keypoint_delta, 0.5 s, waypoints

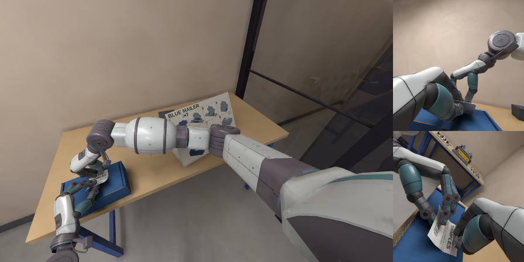R -452 564 348, -8 98 18, -94 -2 -33, 4, tips 21 45 153, 30 68 154, 6 72 154. L -421 552 276, 9 43 90, 67 64 -37, 1, tips 22 -49 153, 30 -67 154, 5 -74 154. Base. Head -25 42. Camera 662, 0 67 74, 100 0 0

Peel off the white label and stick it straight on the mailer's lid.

R499502501505499502494499498t500499500i501508503m500500500 L499501501521519489480480511t500519499i500489500m500491501 B500500500
